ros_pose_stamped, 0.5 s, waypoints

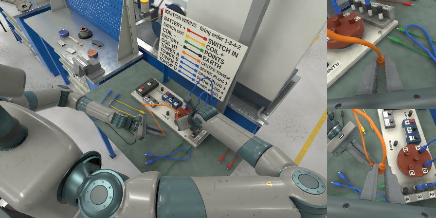R 522 -217 225, 27 51 -82, 85 -52 -4, 14. L 520 -134 39, 43 -72 -55, -86 -50 -2, 14. Base. Camera 31 -410 1005, 53 30 -80, 49 -87 1
right_pose: {position: {x: 0.5218, y: -0.2170, z: 0.2253}, orientation: {x: -0.835, y: -0.459, z: -0.253, w: 0.165}}
right_gripper: {position: 0.0141}
left_pose: {position: {x: 0.5196, y: -0.1336, z: 0.0386}, orientation: {x: 0.760, y: -0.443, z: 0.417, w: 0.229}}
left_gripper: {position: 0.0145}
base: {forward: 0.0000, left: 0.0000, turn_left: 0.000}

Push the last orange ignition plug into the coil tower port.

right_pose: {position: {x: 0.6238, y: -0.1852, z: 0.1879}, orientation: {x: -0.944, y: -0.180, z: -0.274, w: 0.036}}
right_gripper: {position: 0.0005}
left_pose: {position: {x: 0.6268, y: -0.1005, z: 0.0973}, orientation: {x: 0.792, y: -0.439, z: 0.374, w: 0.202}}
left_gripper: {position: 0.0000}
base: {forward: 0.0000, left: -0.0002, turn_left: 0.000}
